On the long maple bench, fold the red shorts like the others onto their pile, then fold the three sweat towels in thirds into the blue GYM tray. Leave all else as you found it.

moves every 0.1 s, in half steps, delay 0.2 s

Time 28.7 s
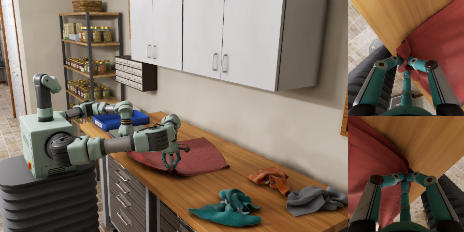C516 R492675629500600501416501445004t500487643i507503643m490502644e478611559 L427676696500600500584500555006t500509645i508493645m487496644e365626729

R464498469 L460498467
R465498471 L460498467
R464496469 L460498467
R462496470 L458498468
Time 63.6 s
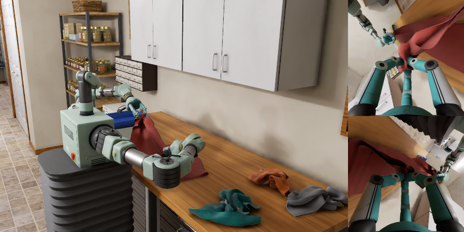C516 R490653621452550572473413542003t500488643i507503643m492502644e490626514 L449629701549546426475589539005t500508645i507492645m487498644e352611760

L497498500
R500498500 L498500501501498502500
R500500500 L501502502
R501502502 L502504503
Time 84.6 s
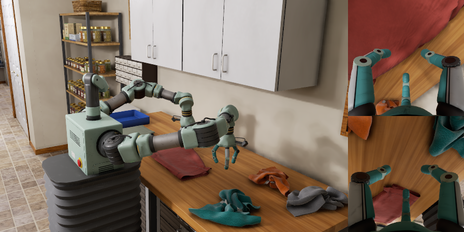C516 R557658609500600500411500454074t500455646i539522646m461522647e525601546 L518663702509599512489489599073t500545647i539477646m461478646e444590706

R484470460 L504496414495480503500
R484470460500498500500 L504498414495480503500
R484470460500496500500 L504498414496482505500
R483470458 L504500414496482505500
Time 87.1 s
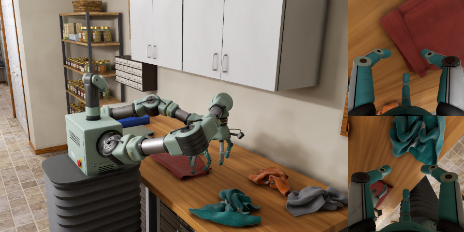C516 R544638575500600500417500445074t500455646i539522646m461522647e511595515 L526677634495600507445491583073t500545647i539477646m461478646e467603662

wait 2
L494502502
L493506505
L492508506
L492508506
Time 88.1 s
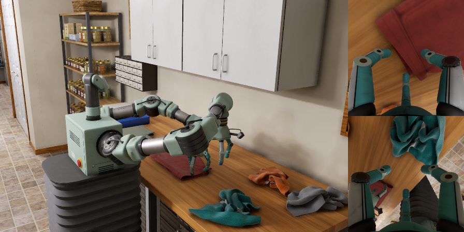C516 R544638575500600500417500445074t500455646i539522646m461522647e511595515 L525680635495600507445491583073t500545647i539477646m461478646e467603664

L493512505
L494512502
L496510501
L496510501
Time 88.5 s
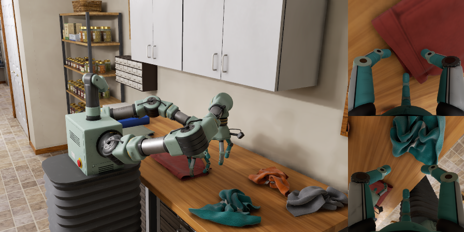C516 R544638575500600500417500445074t500455646i539522646m461522647e511595515 L525683636495600507445491583073t500545647i539477646m461478646e467605665

L496510501
L496510501
L496510501
L496510501
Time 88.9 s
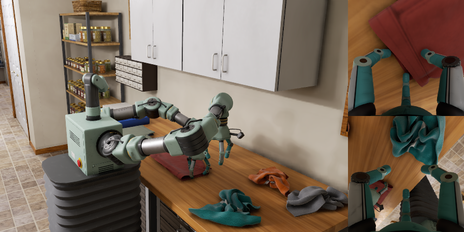C516 R544638575500600500417500445074t500455646i539522646m461522647e511595515 L525685636495600507445491583073t500545647i539477646m461478646e467606665

L496496501
Lm499499501
hold
hold
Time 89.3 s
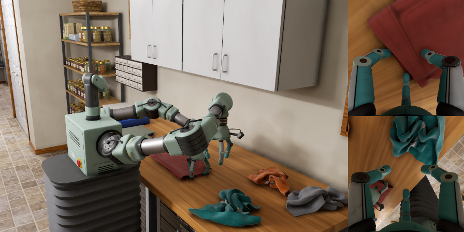C516 R544638575500600501417500445074t500455646i539522646m461522647e511595515 L525685636496600507445491583073t500545647i539477646m461478646e467607665

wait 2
Lt500497500i497502500m503501500
L496500501t500495500i496503500m504502500
L496502501t500495500
Lt500495500i496502500m504502500
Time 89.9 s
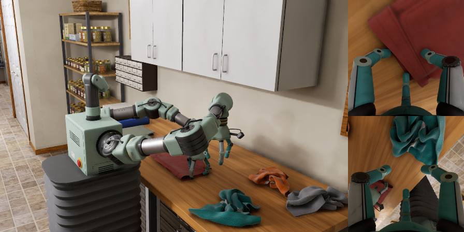C516 R544638575500600500417500445074t500455646i539522646m461522647e511595515 L525685636495600507445491583073t500545647i539477646m461478647e467607665

L493502500t500495500i496502500m504502500
Lt500495500i496502500m504502500
Lt500495500i496502500m504502500
L496504501t500495500i496502500m504502500
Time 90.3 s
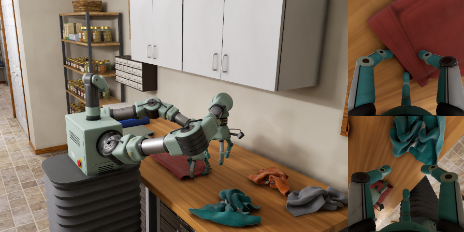C516 R544638575500600500417500445074t500455646i539522646m461522647e511595515 L525686636496600507445491583064t500539647i535480647m464480646e467607665

Lt500494500i496502500m504502500
Lt500494500i496502500m501500500
Lt500494500i496503500m499499501
Lt500494500i496503500
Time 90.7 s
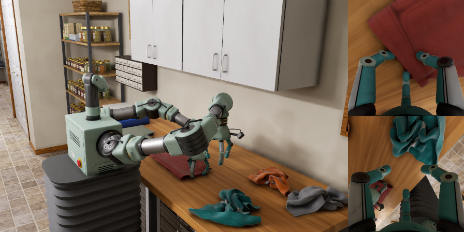C516 R544638575500600500417500445074t500455646i539522646m461522647e511595515 L525686636496600508445491583054t500533647i530483647m467481646e467607665

Lt500494499i496503500
Lt500493499i496502500
Lt500493499i496502500
Li495502500
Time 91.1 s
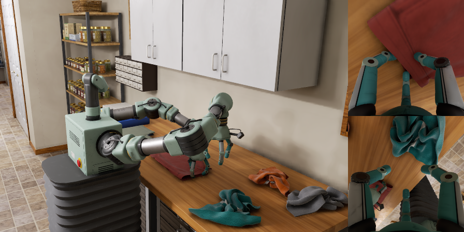C516 R544638575500600500417500445074t500455646i539522646m461522647e511595515 L525686636496600508445491583048t500528647i526485647m466481646e467607665

Lt500494500i495503500
Lt500499500i495503500
Li495503500
Lt500500499i495503500
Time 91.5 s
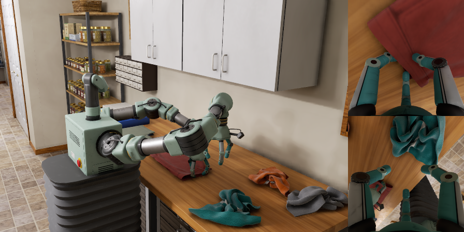C516 R544638575500600500417500445074t500455646i539522646m461522647e511595515 L525686636496600508445491583042t500524647i521487647m466481646e467607665

L496502501i495503499
Li495503499
Li495503499
L496504501i496503500
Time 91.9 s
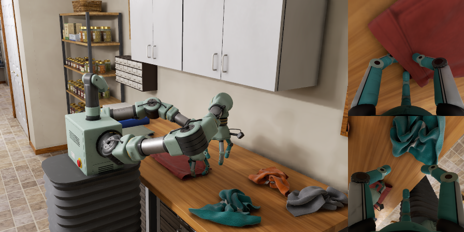C516 R544638575500600500417500445074t500455646i539522646m461522647e511595515 L525686636496600508445491583039t500525647i517490647m466481646e467607665

Li496503500
Li496503500
L496502501i495503500
Li495503499
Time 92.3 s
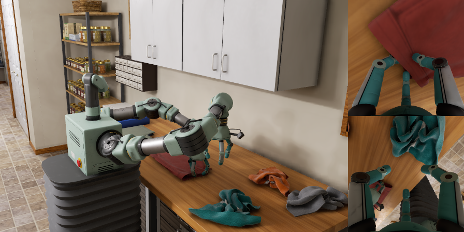C516 R544638575500600500417500445074t500455646i539522646m461522647e511595515 L525686636496600508445491583036t500525647i513493647m466481646e467607665

Li494503499
L496504501i494503499
Li495503499
Li495503499
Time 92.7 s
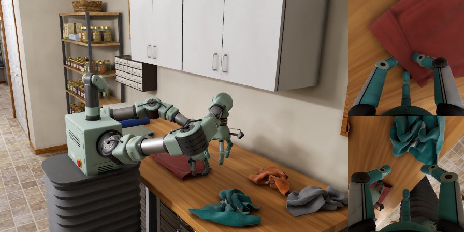C516 R544638575500600500417500445074t500455646i539522646m461522647e511595515 L525686636496600508445491583033t500525647i509495647m467481646e467607665

Li495503499
Li495503499
Lt500494498i494504496m506503499
Lt500483493i481511485m521512493
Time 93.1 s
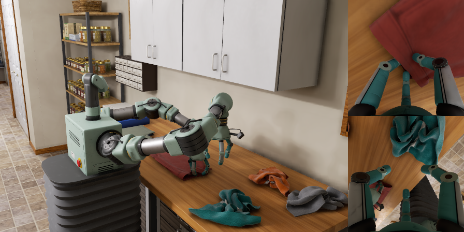C516 R544638575500600500417500445074t500455646i539522646m461522647e511595515 L525686636496600508445491583030t500525647i505497647m467481646e467607665

Lt500473486i472516472m533519484
L494500499t500472485i473516472m533519482
L494500499t500477487i481514480m522512487
L494500499t500484491i492507494m513509492
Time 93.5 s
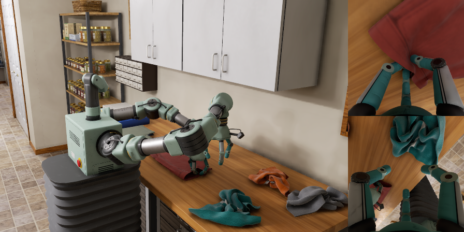C516 R544638575500600500417500445074t500455646i539522646m461522647e511595515 L525686636495600508445491583015t500516644i491503638m482490642e467607665

L494502499t500486492i500501505m512510493
Lt500485492i503499507m513512493
Lt500482491i501500503m515513491
L497502500t500481490i499501499m516514490
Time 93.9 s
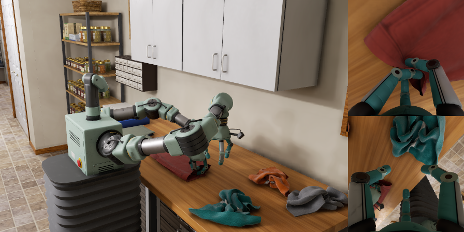C516 R544638575500600500417500445074t500455646i539522646m461522647e511595515 L524686636495600508445491583016t500506641i474515623m492491638e467607665

Lt500480488i498501497m517515488
Lt500479487i499501498m518517487
Lt500479487m519517486
hold
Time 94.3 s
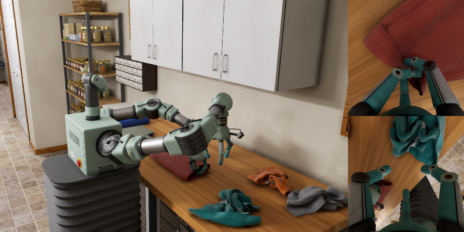C516 R544637575500600500417500445074t500455646i539522646m461522647e511595515 L524686636495600508445491583015t500504643i475515625m493489640e467607665

Lt500479486i500500501m520518485
L496504498m520519484
Lt500479485
L496504498t500478484i500500499m521520483
hold
L496504498
L496502498
Lt500478484
L496504498
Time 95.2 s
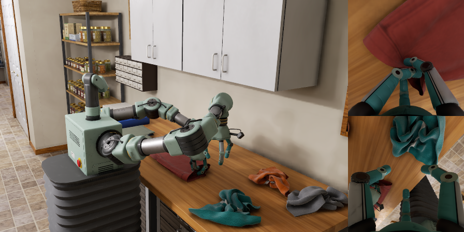C516 R544638575500600500417500445074t500455646i539522646m461522647e511595515 L524685636495600508445491583015t500503644i474515625m493488641e467607665

hold
hold
hold
L496502498
hold
L496504498
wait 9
L496500498t500482486i504498504m518520485
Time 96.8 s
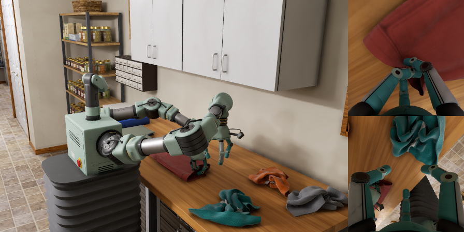C516 R544638575500600500417500445074t500455646i539522646m461522647e511595515 L524685636495600508445491583014t500502644i474515625m493487641e467607665

L498496497t500499495i525486517m502510497
L499492496t500528503i552470522m478497504e504514495
L499488496t500537503i560466519m468490505e502512496
L498486497t500540501i558468513m465486505e503508493
L498484497t500534500i527486504m491497502e504504488
L498484494t500527501i472516492m522513494
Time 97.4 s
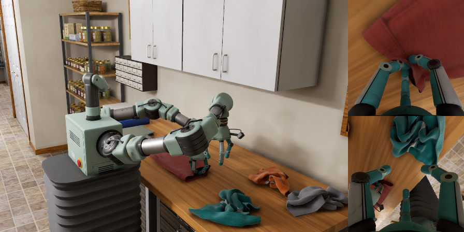C516 R544638575500600500417500445074t500455646i539522646m461522647e511595515 L525684635495600507445491583022t500523647i508494643m479486645e468607665

L500484493500500500500t500504502i450529480m541523484
L500486490501500502500t500507499i507496500m492495500e504514478
L502486489t500494498m478487504e506524481
L502488489501502502500t500491498e507536485
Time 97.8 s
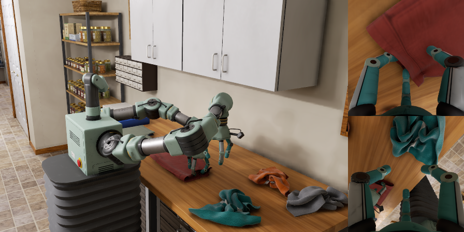C516 R544637575500600500417500445074t500455646i539522646m461522647e511595515 L526682634495600507445491583045t500558648i512493643m483490643e468607663

L500488490t500488499e507544493
L498492490502504499500t500492500e510562493
L498492494502500499500e508578494
L500494500500496500500e504572492
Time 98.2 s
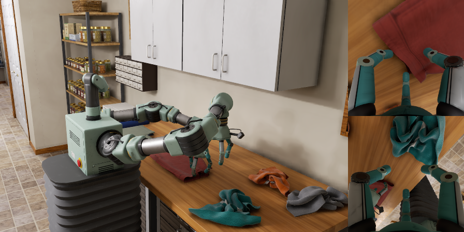C516 R544638575500600500417500445074t500455646i539522646m461522647e511595515 L527680632494599508446490583073t500548647i536479647m463479647e469612662

L499494506500494500500
hold
hold
hold
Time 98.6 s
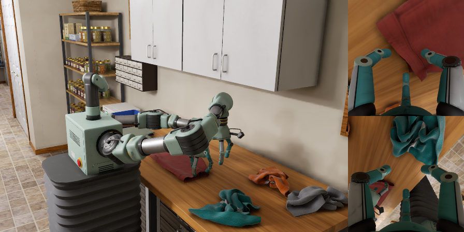C516 R544637575500600500417500445074t500455646i539522646m461522647e511595515 L527679631494599508445490583073t500545647i538478647m461478647e469623662

hold
L495496503 B500499500
L493498507 B500497500
L489498512 B500494500
L486498515 B500491500
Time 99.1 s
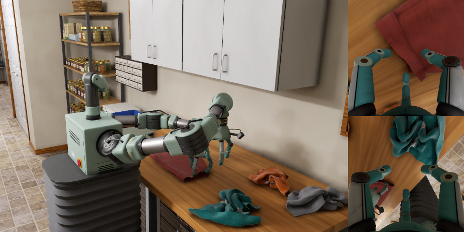C516 R544638575500600500417500445074t500455646i539522646m461522647e511595514 L527679631494599508445490583073t500545647i539478647m461478647e469623662

L483498517 B500489499
L480498521 B500488499
L479496526 B500487499
L477496530 B500486500
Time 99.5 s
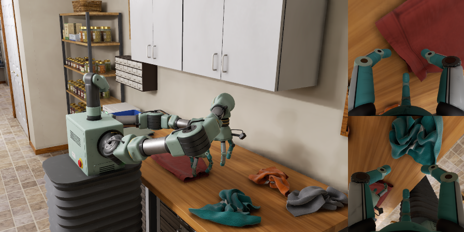C516 R546638572500600500417500445074t500455646i539522646m461522647e513595511 L527679631494599508445490583073t500545647i539478647m461478647e471623664

L477496533 B500485500
L477498533 B500485500
L477498530 B500484499
L476498529 B501485499
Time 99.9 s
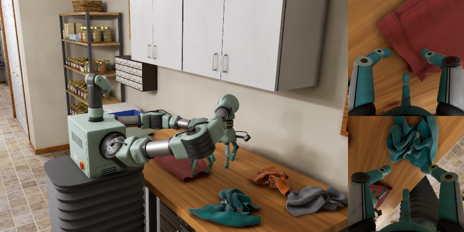C516 R549638567500600500416500445074t500455646i539522646m461522647e516595506 L527679631494599508445490583073t500545647i539478647m461478647e473624667

L478498528500498500500 B501486499
L479498526 B500487500
L481496525 B500488500
L482496520 B500491500
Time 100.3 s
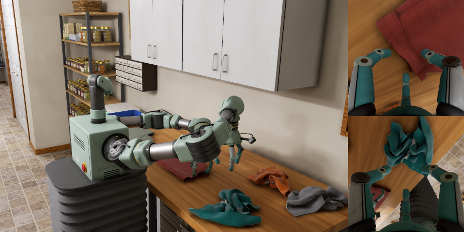C516 R553638561500600501416500445074t500455646i539522646m461522647e519595501 L527679631494599509445490583073t500545647i539478647m461478647e474624669

L485496517 B500493499
L489498512 B500495499
L493498507
hold
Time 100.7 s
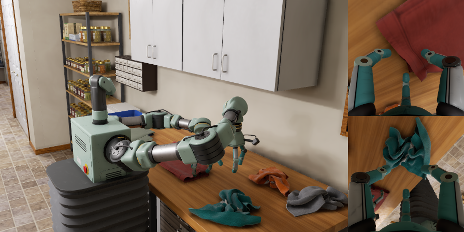C516 R555638557500600501416500445074t500455646i539522646m461522647e522595497 L527679631494599508444490582073t500545647i539478647m461478647e475625670

hold
hold
hold
hold
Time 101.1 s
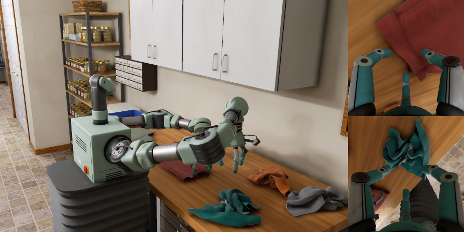C516 R556638557500600500416500445074t500455646i539522646m461522647e522595496 L527679631494599508444490583073t500545647i539478647m461478647e475625670

L497498500
L498500497
L497504495503500500500
L498508494504502502500
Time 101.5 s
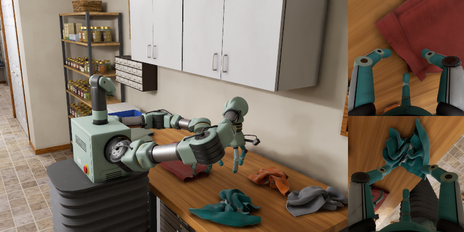C516 R556638556500600500416500445074t500455646i539522646m461522647e522595496 L527679631494599508444490582073t500545647i539478647m461478647e475625670

L498508494504502502500
L498508494504502502500
L497510495504500502500
L498512497
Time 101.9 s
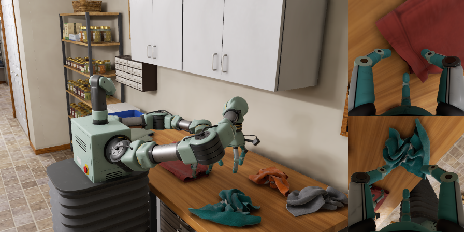C516 R556638557500600500416500445074t500455646i539522646m461522647e522595496 L527681630493599510445487583073t500545647i539478647m461478647e476625668

L497510500
L497510500
L496510501
L496510501
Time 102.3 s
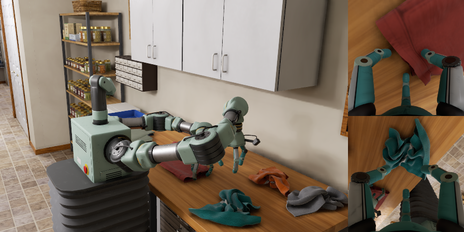C516 R556638556500600500416500445074t500455646i539522646m461522647e522595496 L528683629492599512445485582073t500545647i539478647m461478647e477626666

L497510502
L498510501
L496496501
L496496501i500499500
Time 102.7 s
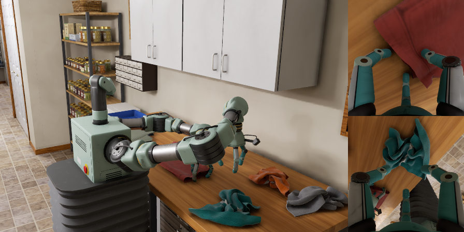C516 R556638557500600500416500445074t500455646i539522646m461522647e522595496 L528685629492599512445485582073t500545647i539478647m461478647e476627666

hold
hold
hold
hold
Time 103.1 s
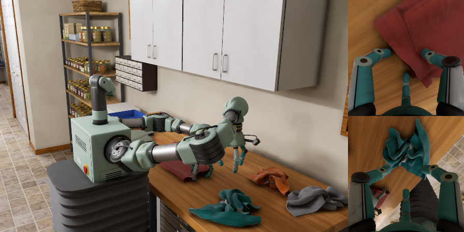C516 R556638557500600500416500445074t500455646i539522646m461522647e522595496 L528685629492599512445486582073t500545647i539478647m461478647e476627666

L497498502
L497500502499502498500
L495502503498502497500
L495504503
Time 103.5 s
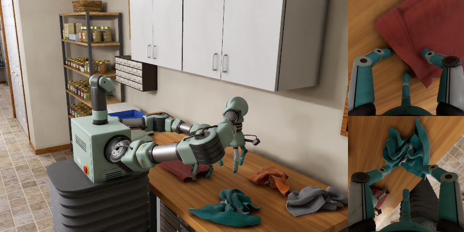C516 R555638557500600500416500445074t500455646i539522646m461522647e522595496 L528685629492599512445485582074t500545647i539477647m461478647e476627666

hold
hold
L496504505t500492500i493505500m507504500
L493504507501498502500t500498500i498502500m502501500
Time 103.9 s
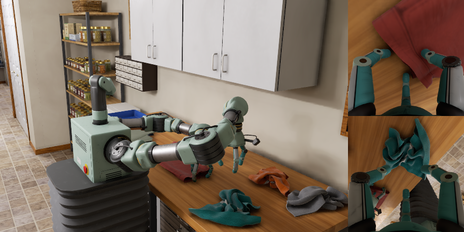C516 R555638557500600501416500445074t500455646i539522646m461522647e522595496 L527686630494599511446487583074t500545647i539477646m461478647e476628668

L492504510t500493499i491506499m509505499
L491504509502500503500t500487497i483510496m517510496
L491506509502500503500t500482495i478513493m523514493
L490504507t500483495i480511493m520512493
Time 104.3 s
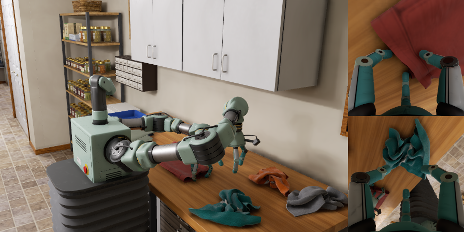C516 R556638556500600501416500445074t500455646i539522646m461522647e522595496 L527686631493599511445487583063t500540646i534480646m466480646e476628668

L490500507503498500500t500486497i485508495m515509495
L492498506503500500500t500494500i495503500m505503500
L493498505t500499502i502499503m499500503
L495498503501500502500i505498505m496498504
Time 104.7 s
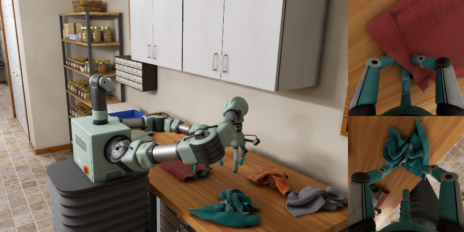C516 R556638557500600500416500445074t500455646i539522646m461522647e522595496 L526687632492599512445485582019t500522642i513492639m487492640e475628669

Lt500502502i505497504m496498503
Lt500502502i504498503m496498502
Lt500502502i505498503m496499502
Lt500501501i503498502m498500501
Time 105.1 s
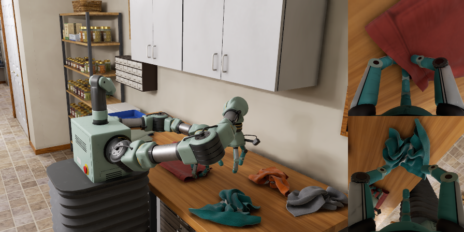C516 R556638556500600501416500445074t500455646i539522646m461522647e522595496 L526686632491599513445484582020t500521644i514492643m485491643e475628669

L496500501501500502500t500495499i497502499m505504498
L495500503504500502500t500489496i490506495m513508493
L493500505504500502500t500488495i488508493m515509492
L493498505504500502500t500491497i491505496m510506495
L493498505504500502500t500497500i498501501m503502500
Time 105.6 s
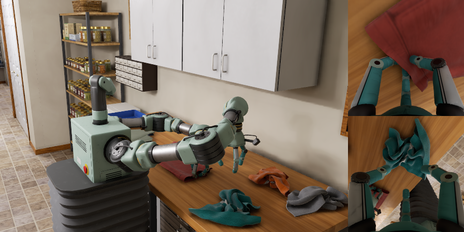C516 R555638557500600500416500445074t500455646i539522646m461522647e522595496 L526686633490598514445483582015t500518644i512493642m487492643e476627668

L493498505505500504500t500500501i502499502m500501501
L493498505505500504500t500501501i503498503m499500502
L493498505504500502500t500501501i504498503m498500502
L495500503503500500500t500502501i505498503m497500502
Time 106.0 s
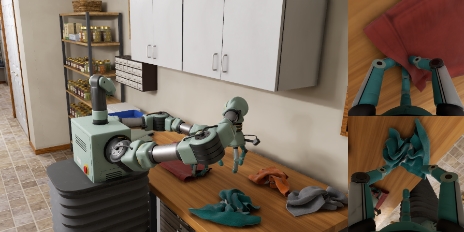C516 R556638557500600500416500445074t500455646i539522646m461522647e522595496 L525686634488598517446479581009t500515644i509495642m490493643e476626667

L495500503m497500502
Lt500501501i504498502
Lt500501501i504498502m497499501
Lt500501501i504498502m497499501
Lt500499500i502499501m499501500
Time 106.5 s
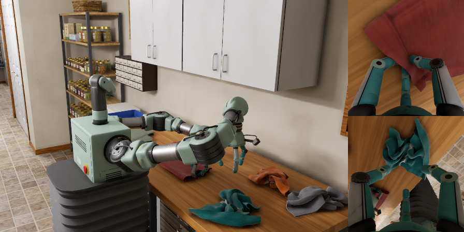C516 R555638557500600500416500445074t500455646i539522646m461522647e522595496 L525686634487597519446477581014t500517645i511493644m488492645e476626667

Lt500493497i494503497m507506496
Lt500486493i486508491m517511490
Lt500482491i481511487m521513486
Lt500484491i482510488
Lm519512487
hold
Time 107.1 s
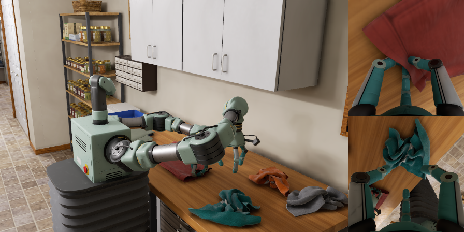C516 R556638557500600500416500445074t500455646i539522646m461522647e522595496 L525686634487597519446477581007t500513644i509495642m491494643e476626667

Lt500484492
hold
Lt500484491
Lm520512486
Lt500484491
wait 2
L493488507t500480488i479512484m524515482
L489474515499500498500i478513483m525515481
L483458524498500497500t500479487i477513482m525515480
L478446532495502496500
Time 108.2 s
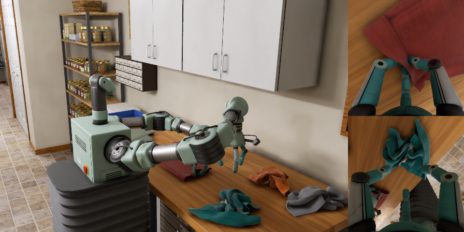C516 R556638557500600500416500445074t500455646i539522646m461522647e522595496 L524686634487597519446477581005t500512644i508496642m491494643e476625667

L475440537495502496500
L473438541495500496500
L473440541496500498500
L473442541496500498500
